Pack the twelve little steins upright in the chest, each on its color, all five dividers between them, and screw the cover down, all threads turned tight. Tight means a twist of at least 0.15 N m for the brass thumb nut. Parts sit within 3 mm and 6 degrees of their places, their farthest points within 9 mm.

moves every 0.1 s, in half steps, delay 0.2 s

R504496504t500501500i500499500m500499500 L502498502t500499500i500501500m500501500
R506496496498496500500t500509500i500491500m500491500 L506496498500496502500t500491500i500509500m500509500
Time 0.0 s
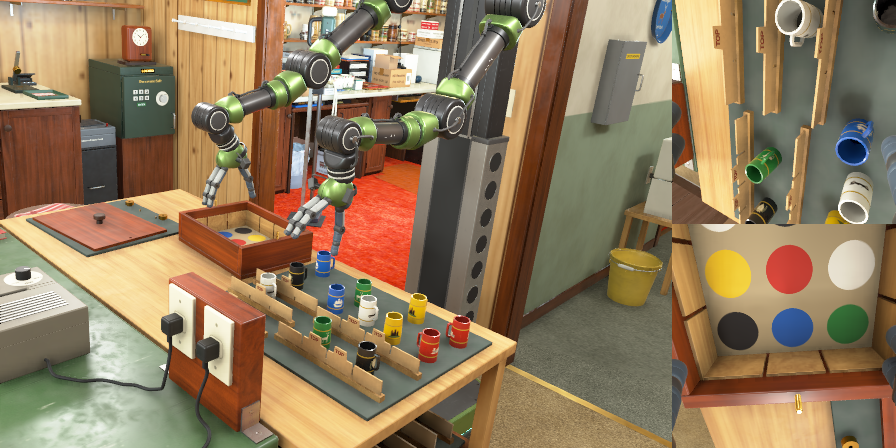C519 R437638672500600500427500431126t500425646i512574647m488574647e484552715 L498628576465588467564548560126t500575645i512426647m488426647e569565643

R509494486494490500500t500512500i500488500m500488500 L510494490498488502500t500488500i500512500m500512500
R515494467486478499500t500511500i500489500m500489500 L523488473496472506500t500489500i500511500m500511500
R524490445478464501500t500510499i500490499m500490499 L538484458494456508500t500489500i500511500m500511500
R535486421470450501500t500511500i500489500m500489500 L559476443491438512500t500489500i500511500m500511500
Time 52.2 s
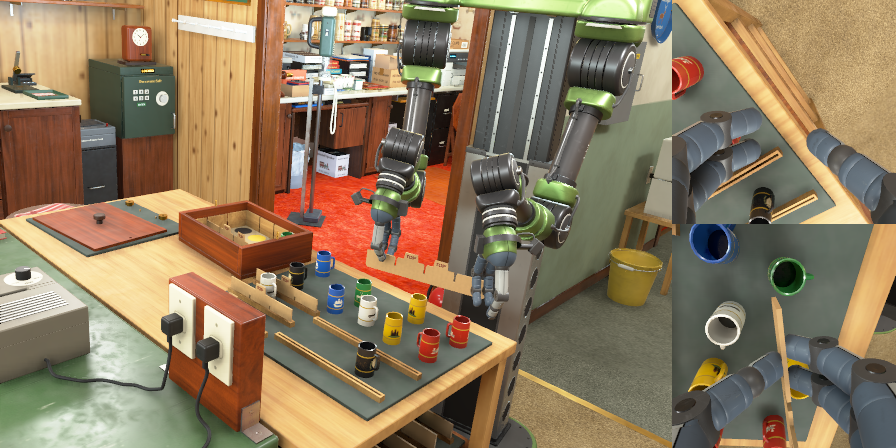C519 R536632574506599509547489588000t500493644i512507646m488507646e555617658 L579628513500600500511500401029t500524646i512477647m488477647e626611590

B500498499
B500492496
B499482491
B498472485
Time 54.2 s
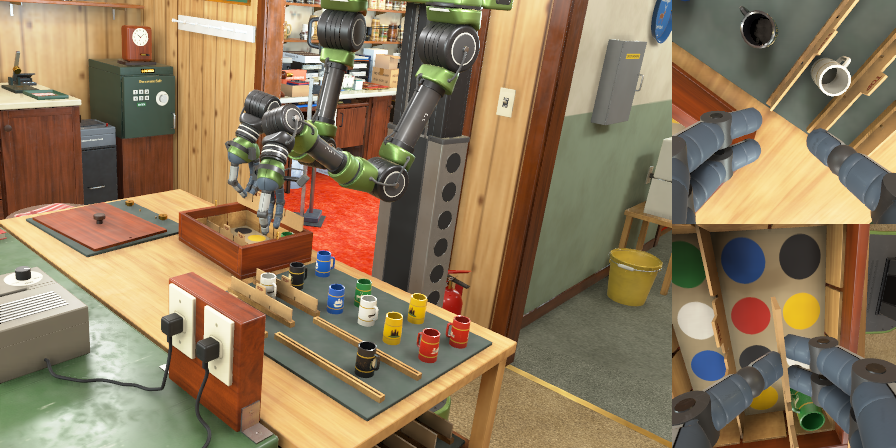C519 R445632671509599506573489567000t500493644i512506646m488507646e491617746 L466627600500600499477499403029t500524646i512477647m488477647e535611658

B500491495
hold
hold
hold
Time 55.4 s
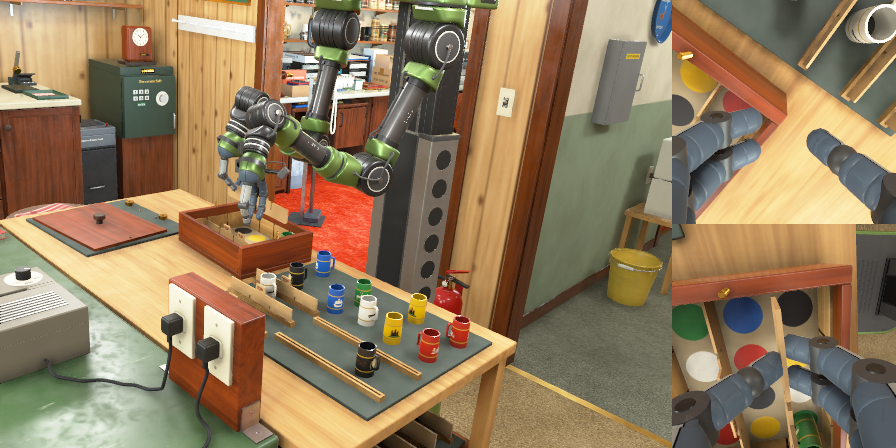C519 R440632679509599506575489565000t500493644i512506646m488507646e488617751 L459628607500600500475500403029t500524646i512477647m488477647e531611663

R500530494500500496500
R498528494500500496500
R500520496
R500508500
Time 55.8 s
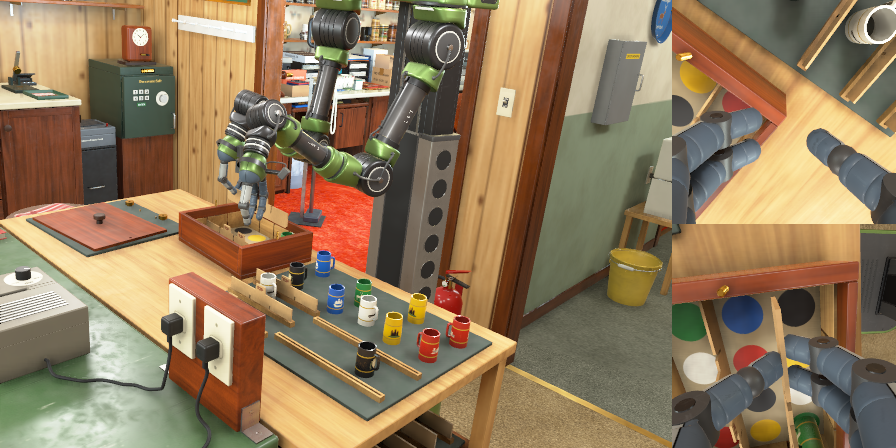C519 R440635678511599507575488565000t500493644i512506646m488507646e489617751 L459628607500600500475500403029t500524646i512477647m488477647e531611663

hold
hold
hold
R500502502t500522488m500478488
R500510502
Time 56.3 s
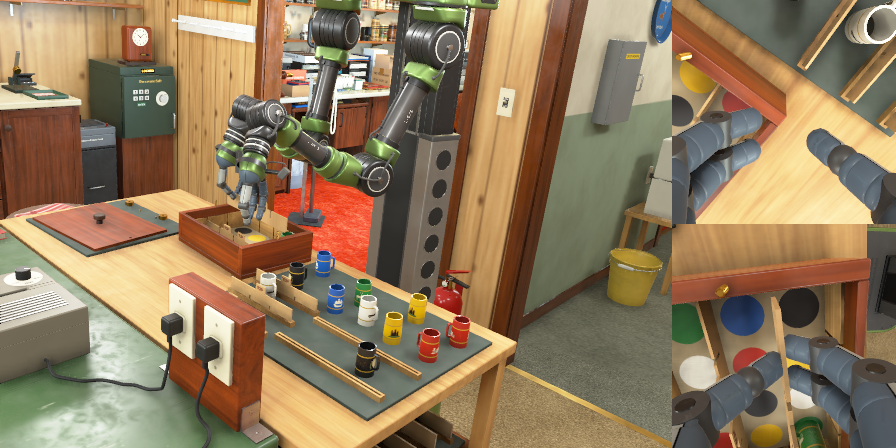C519 R440637678511599507574487565000t500493644i512506646m488507646e489617752 L459628607500600500475500403029t500524646i512477647m488477647e531611663

R500518502
R502522504
R502522504
R502514502
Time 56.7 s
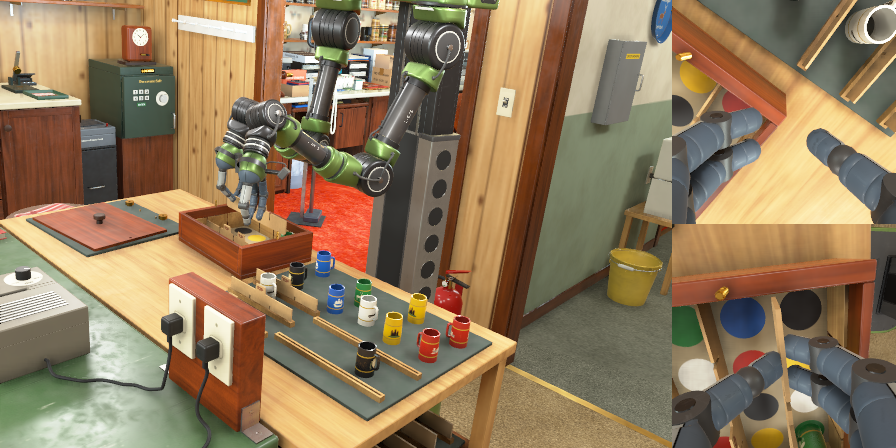C519 R440640678511599507574487565000t500493644i512506646m488506646e489617753 L459628607500600500475500403029t500524646i512477647m488477647e531611663

hold
hold
hold
R502506502
R502516502
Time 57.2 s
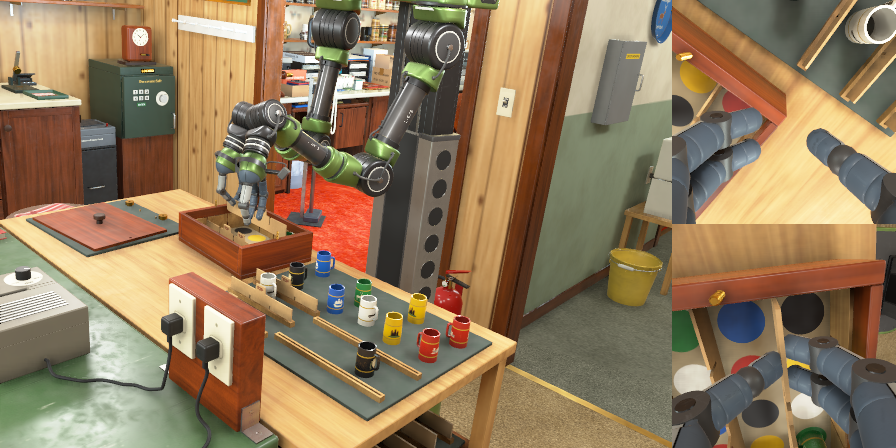C519 R440642678511599507574487565000t500493644i512506646m488506646e490617753 L459628607500600500475500403029t500524646i512477647m488477647e531611663

R502528502
R500536502
R500542502
R500544502
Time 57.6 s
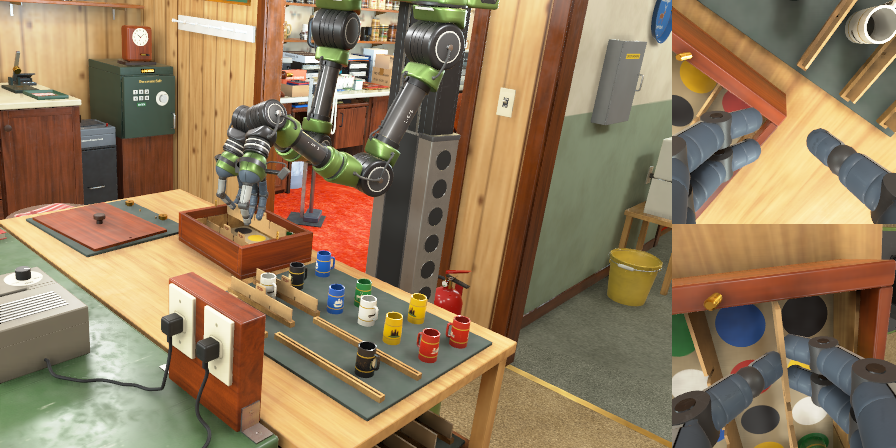C519 R440646678511599507574487565000t500493644i512506646m488506646e490618755 L459628607500600500475500403029t500524646i512477647m488477647e531611663

R502542502
R502536502
R502528502
R502520502
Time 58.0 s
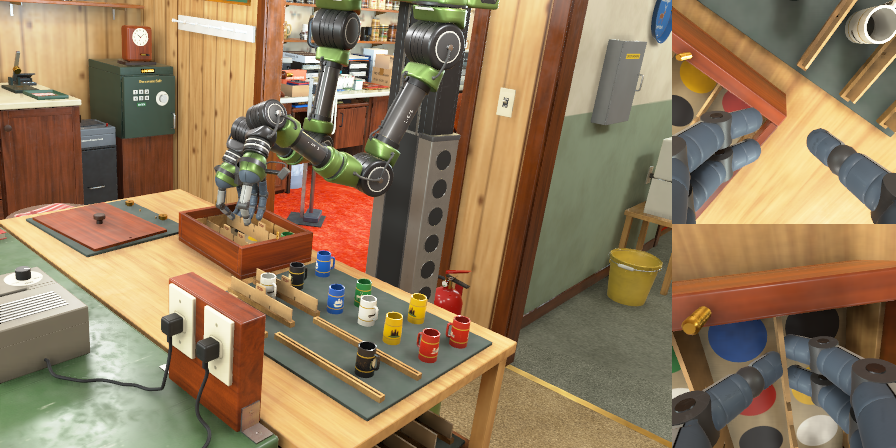C519 R440654678511599507574487565000t500493644i512506646m488506646e492618756 L459628607500600500475500403029t500524646i512477647m488477647e531611663

R502512502
R502504500500500500500t500517491i500484492m500483491
Rt500506498i500494498m500494498
Rt500499500i500501500m500501500
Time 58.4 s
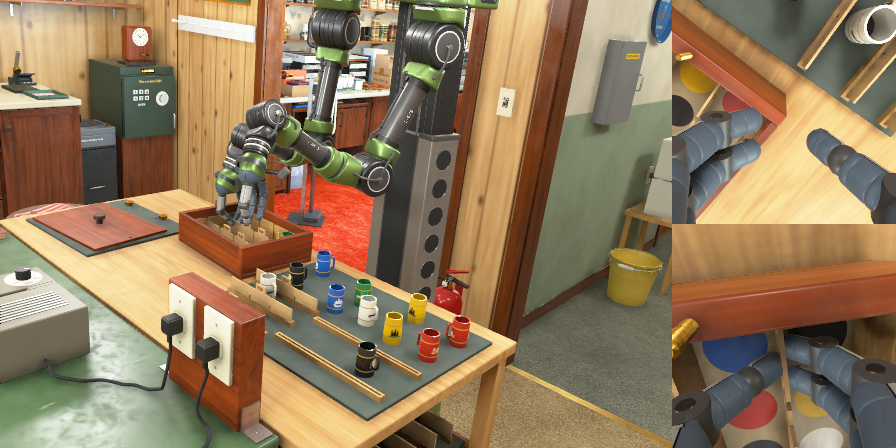C519 R440657678511599507574487565000t500493644i512506646m488507646e492618757 L459628607500600500475500403029t500524646i512477647m488477647e531611663

R500500502t500498500i500502500m500502500
Rt500497500i500503500m500503500
Rt500496500i500504500m500504500
R502500502t500495500i500505500m500505500
Rt500497500
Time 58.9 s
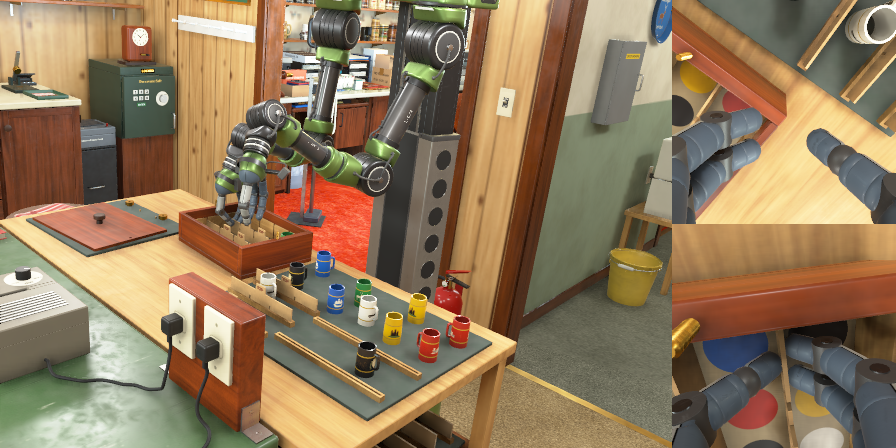C519 R440657678511599507574487565003t500489645i512509647m488510647e492618757 L459628607500600500475500403029t500524646i512477647m488477647e531611663

hold
hold
Rt500499501
hold
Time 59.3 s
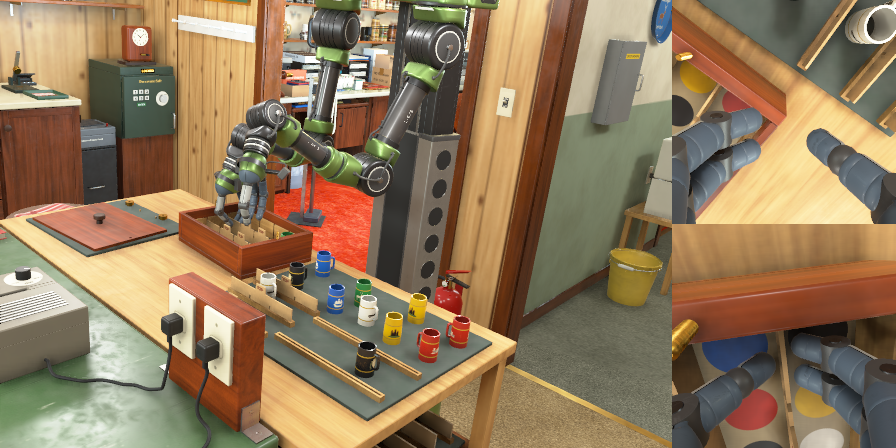C519 R440657678511599507574487565012t500485646i512514647m488514647e492618757 L459628607500600500475500403029t500524646i512477647m488477647e531611663

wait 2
R502482502 L518500495500496500500t500508500i500492500m500492500
R500460502 L539502488500490500500
R500424502 L571504475500480500500m500493500
R496400506t500497500i500504500m500504500 L598506464500472500500
R485400519500506500500t500491500i500509500m500509500 L618508457500466500500
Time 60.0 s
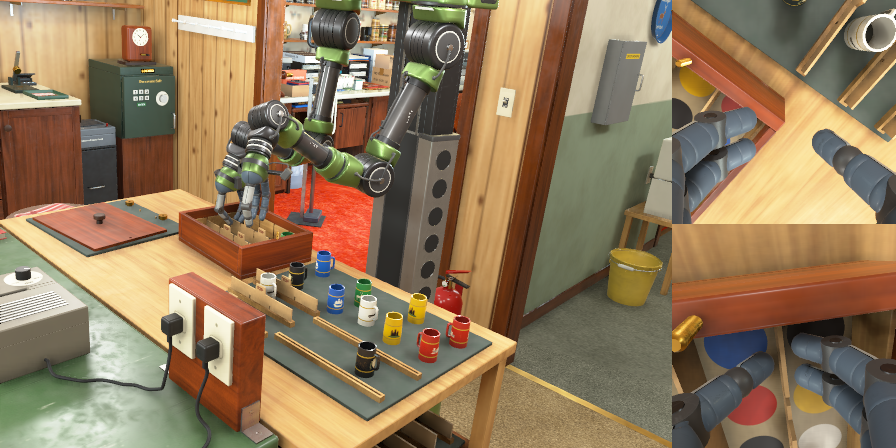C519 R440653678511599507574487565012t500485646i512514647m488514647e491618756 L463628606500600500478500402042t500530646i512471647m488471647e534612663

R470420535500512500500 L624510453500464500500
R456450550502524502500 L626510453500462500500
R443472562502534504500 L626508453500462500500
R431484575502542506500 L626508453500462498500
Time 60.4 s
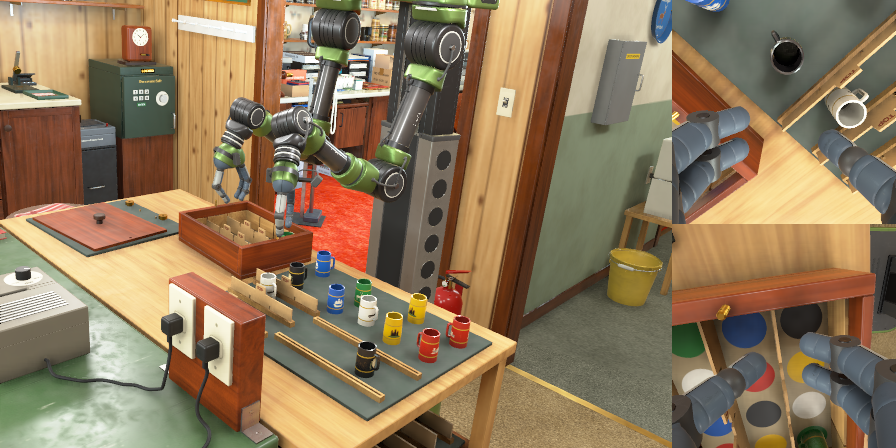C519 R436637682511599506578487562027t500477646i512521647m488521647e488617753 L483630597499600500499500400045t500532646i512469647m488469647e544616663

R424488583500544506500 L626508453500464498500
R418488589500544506500 L626510453498464498500
R418488590502544506500 L626510453498462498500
R416488590502544506500 L626510453500462498500
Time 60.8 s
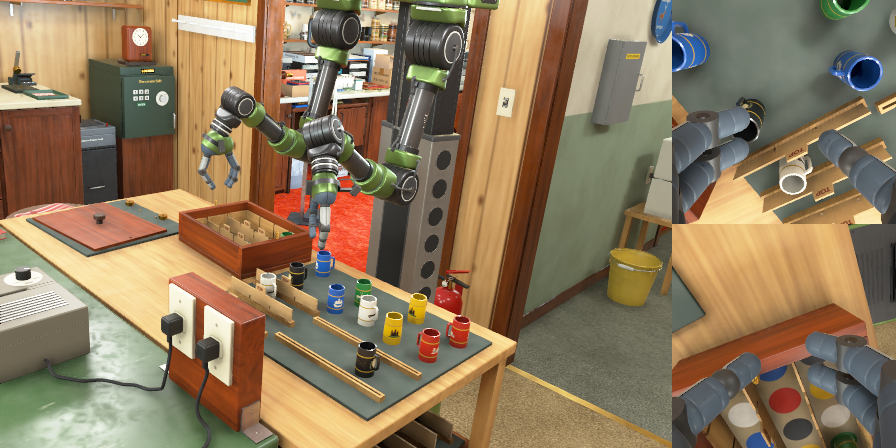C519 R424634695510599503591490540030t500476646i512523647m488523647e486617756 L506632588499600501522501402045t500532646i512469647m488469647e551617664

R416488590502544506500 L626508453500462500500
R416488588502546506500 L626510453500464500500
R418488590502546506500 L626510453498464498500
R418488590502544506500 L622510455500464498500
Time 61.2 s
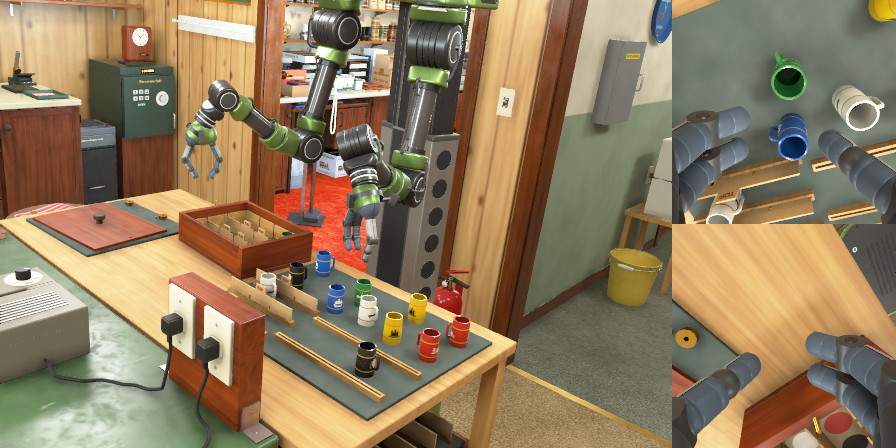C519 R408632711507600501599492514030t500476646i512523647m488523647e481617758 L528634579499600500545501410045t500532646i512469647m488469647e556618663

R418488590502544506500 L614510459500466498500
R418490589502544506500 L594516466498472498500
R416488588502544506500 L573526473498478498500
R418490589502544506500 L547536484498486498500
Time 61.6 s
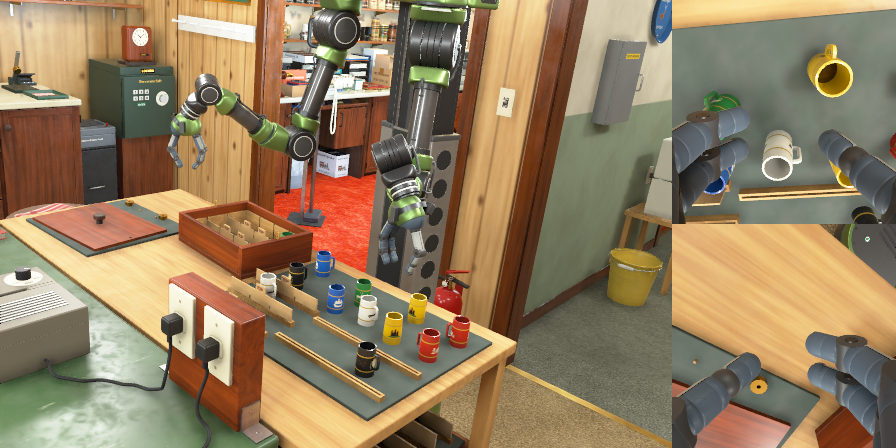C519 R393630727505600500599495486030t500476646i512523647m488523647e474615759 L550636571499600501563501422045t500532646i512469647m488469647e560617659

R420488587502544506500 L526540493
R437490571500536506500 L510528500500498500500
R454492552500526504500 L504514502
R477496529
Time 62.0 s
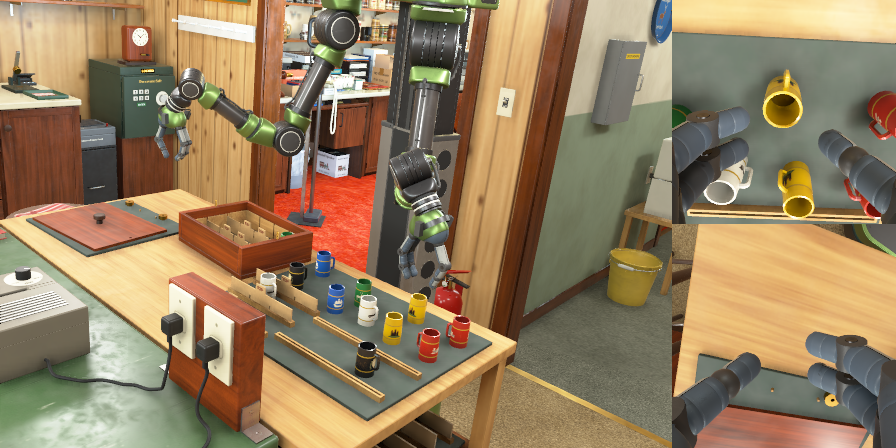C519 R379628743502600500591498459030t500476646i512523647m488523647e465612761 L558642568500600500569500428045t500532646i512469647m488469647e561617660

hold
hold
hold
hold
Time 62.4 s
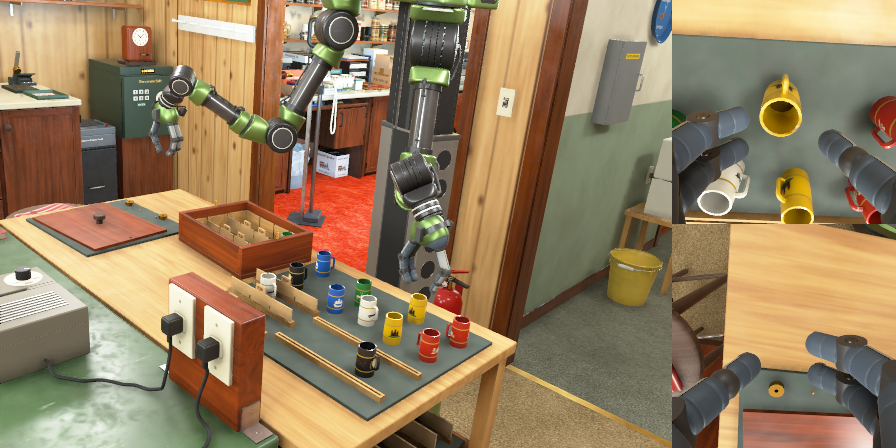C519 R374628748500600500588499452030t500476646i512523647m488523647e463611761 L558643568500600500569501428045t500532646i512469647m488469647e561617660

hold
hold
R502500502
L500496502
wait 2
